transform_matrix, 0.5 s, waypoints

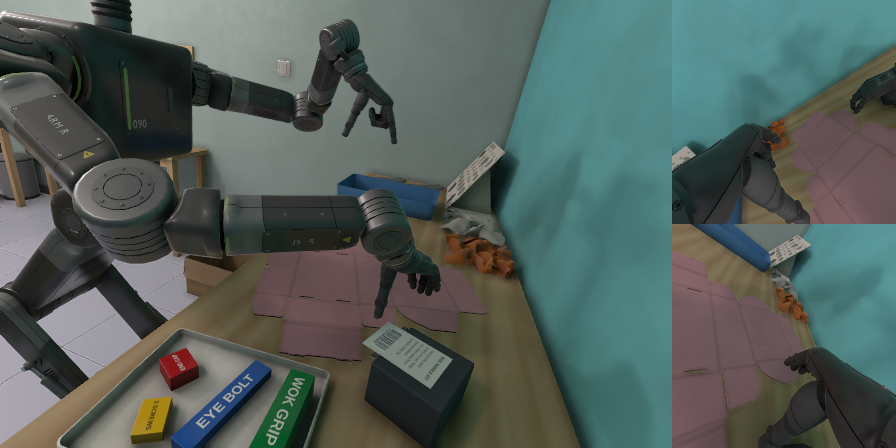R 641 -83 84, 6 9 -99, 54 83 11, 96, tips 15 -12 123, 21 106 124, 4 106 125, -13 107 122, -28 104 102. L 514 184 337, 0 0 -100, -100 0 0, 72, tips 15 12 123, 15 -105 124, 6 -43 75, -10 -39 68, -21 -39 62. Base. Camera 595 -620 423, -15 92 -37, 97 21 12
right matrix: -0.838 0.543 0.060 0.641 0.546 0.833 0.087 -0.083 -0.003 0.106 -0.994 0.084; gripper: 0.096; thumb: 0.015 -0.012 0.123; index: 0.021 0.106 0.124; middle: 0.004 0.106 0.125; ring: -0.013 0.107 0.122; little: -0.028 0.104 0.102
left matrix: 0.000 -1.000 -0.002 0.514 -1.000 0.000 -0.004 0.184 0.004 0.002 -1.000 0.337; gripper: 0.072; thumb: 0.015 0.012 0.123; index: 0.015 -0.105 0.124; middle: 0.006 -0.043 0.075; ring: -0.010 -0.039 0.068; little: -0.021 -0.039 0.062
base: 0.000 0.000 0.000

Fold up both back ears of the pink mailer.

right gripper: 0.072; index: 0.015 0.106 0.124; middle: 0.006 0.044 0.074; ring: -0.010 0.040 0.067; little: -0.021 0.038 0.064
left matrix: 0.000 -1.000 -0.002 0.514 -1.000 0.000 -0.003 0.184 0.003 0.002 -1.000 0.337; index: 0.015 -0.106 0.124; ring: -0.010 -0.040 0.066; little: -0.021 -0.039 0.060
